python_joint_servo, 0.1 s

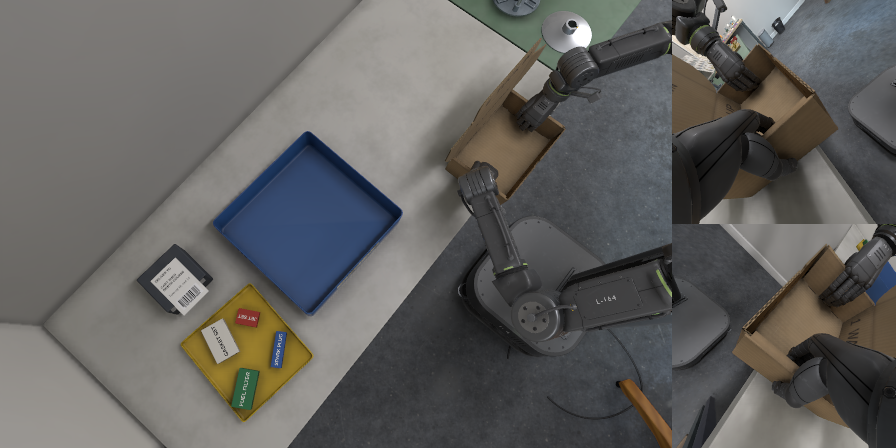R joints 41 35 -71 97 59 -66 -32, 420 -93 863, 2 -30 -95, 5 95 -30, 5, tips 13 31 102, 18 48 103, 3 50 103, -10 51 101, -23 52 91. L joints 20 39 -42 96 70 -67 -61, 422 156 861, 4 7 -100, -3 100 7, 31, tips 13 -30 104, 17 -74 105, 4 -75 105, -10 -72 102, -23 -72 92. Torso joints 849. Base. Camera 438 705 1986, 17 -20 -96, -76 -65 1
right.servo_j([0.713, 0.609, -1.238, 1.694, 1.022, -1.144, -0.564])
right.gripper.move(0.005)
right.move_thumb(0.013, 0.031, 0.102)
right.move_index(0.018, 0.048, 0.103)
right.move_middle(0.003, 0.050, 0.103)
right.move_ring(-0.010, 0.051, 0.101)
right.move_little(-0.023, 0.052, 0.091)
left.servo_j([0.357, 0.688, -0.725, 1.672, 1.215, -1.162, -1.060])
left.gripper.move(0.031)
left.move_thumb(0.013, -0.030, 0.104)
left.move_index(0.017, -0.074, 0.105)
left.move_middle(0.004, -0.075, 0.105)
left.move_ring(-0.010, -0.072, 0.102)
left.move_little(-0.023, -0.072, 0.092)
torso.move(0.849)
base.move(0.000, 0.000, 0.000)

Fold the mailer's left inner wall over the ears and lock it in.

right.servo_j([0.703, 0.602, -1.247, 1.671, 1.010, -1.131, -0.572])
right.gripper.move(0.000)
right.move_thumb(0.017, 0.058, 0.089)
right.move_index(0.017, 0.037, 0.099)
right.move_middle(0.003, 0.048, 0.102)
right.move_ring(-0.010, 0.050, 0.100)
right.move_little(-0.022, 0.053, 0.092)
left.servo_j([0.360, 0.684, -0.725, 1.667, 1.217, -1.164, -1.059])
left.gripper.move(0.011)
left.move_thumb(0.017, -0.058, 0.088)
left.move_index(0.017, -0.059, 0.104)
left.move_middle(0.004, -0.067, 0.104)
left.move_ring(-0.010, -0.068, 0.102)
left.move_little(-0.023, -0.074, 0.092)
torso.move(0.848)
